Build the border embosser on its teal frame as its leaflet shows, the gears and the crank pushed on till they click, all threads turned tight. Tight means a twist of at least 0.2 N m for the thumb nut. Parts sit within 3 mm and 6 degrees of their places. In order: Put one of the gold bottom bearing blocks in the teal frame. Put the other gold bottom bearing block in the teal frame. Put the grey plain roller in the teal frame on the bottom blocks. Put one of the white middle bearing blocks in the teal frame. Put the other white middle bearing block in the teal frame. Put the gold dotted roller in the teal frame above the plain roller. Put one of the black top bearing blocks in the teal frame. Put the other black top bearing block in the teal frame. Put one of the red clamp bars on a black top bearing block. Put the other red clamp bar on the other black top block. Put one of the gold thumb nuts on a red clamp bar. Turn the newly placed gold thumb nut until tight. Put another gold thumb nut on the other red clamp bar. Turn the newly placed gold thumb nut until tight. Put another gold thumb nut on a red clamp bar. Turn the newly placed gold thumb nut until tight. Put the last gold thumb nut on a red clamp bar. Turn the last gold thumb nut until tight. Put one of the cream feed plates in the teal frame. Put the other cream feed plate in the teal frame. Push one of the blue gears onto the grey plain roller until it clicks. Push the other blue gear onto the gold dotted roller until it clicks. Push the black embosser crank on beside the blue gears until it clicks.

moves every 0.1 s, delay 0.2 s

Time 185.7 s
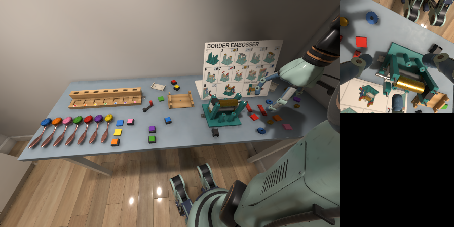C552 R594576327489599500401489500078t500453647i541523647m459523647e545505262

B489476500
B490478501
B491480501
B492483500
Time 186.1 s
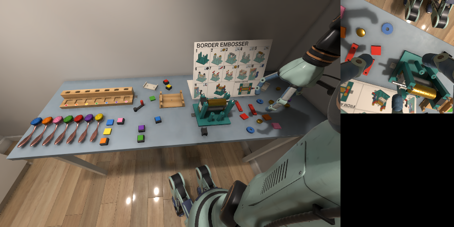C552 R595576327489599500401489500078t500453647i541523647m459523647e544505261

B493486500
B495489500
B496491500
B497494500
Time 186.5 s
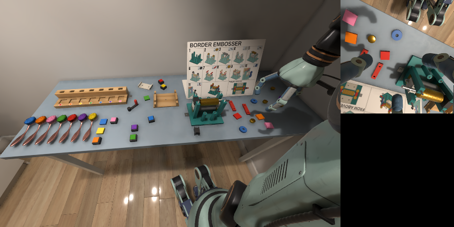C552 R595576327489599500401489500078t500453647i541523647m459523647e543505262

B498496500
hold
hold
hold
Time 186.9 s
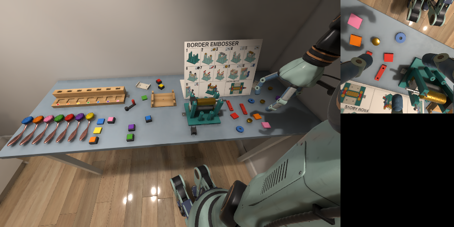C552 R595576327489599500401489500078t500453647i541523647m459523647e543505262

hold
hold
R494500509
R488500519
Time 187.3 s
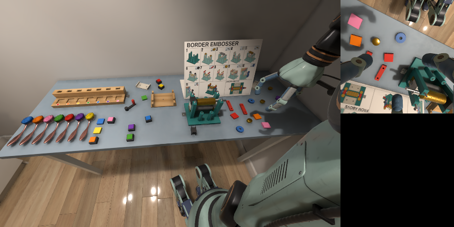C552 R595576327489599500401489500078t500453647i541523647m459523647e543505262

R482500527
R478500533
R473500541
R470500546
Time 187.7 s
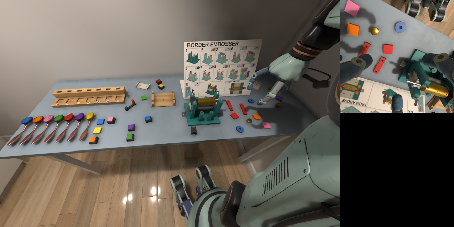C552 R586576340490599500401490500078t500453647i541523647m459523647e546506265

R468500549
R466500548
R462500541
R457500529
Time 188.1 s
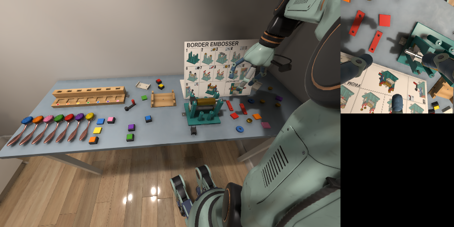C552 R573576358490599499401490500078t500453647i541523647m459523647e550509276

R457499500
R459499471
R462499455
R464500452
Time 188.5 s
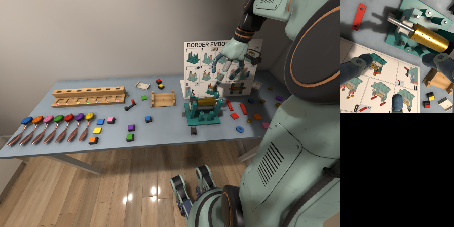C552 R555576360490599500401490500078t500453647i541523647m459523647e547508273

R466500452
R467500452
R466500451
R466503453
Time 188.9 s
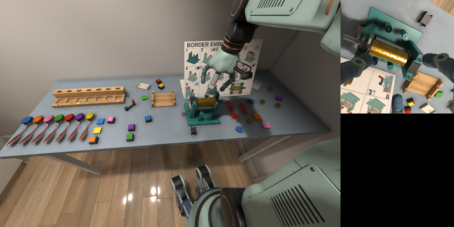C552 R537576336490599501401490500078t500453647i541523647m459523647e545504252

R470516458
R476531467499501501500
R486543480
R495547493
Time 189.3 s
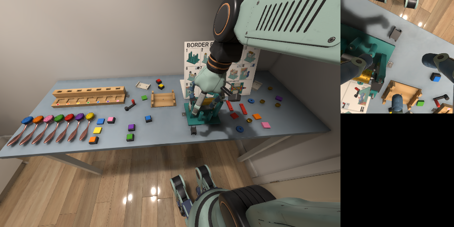C552 R526584321490599501401490501078t500453647i541523647m459523647e552503237

R498542499
R500533500
R501523500
R500516500
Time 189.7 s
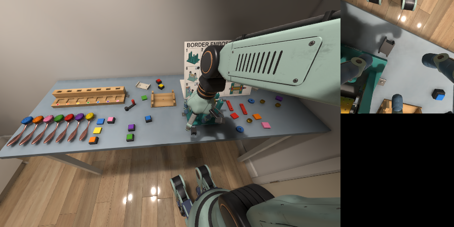C552 R525602319489599500401489501078t500453647i541523647m459523647e551503242

R500509500
hold
hold
hold
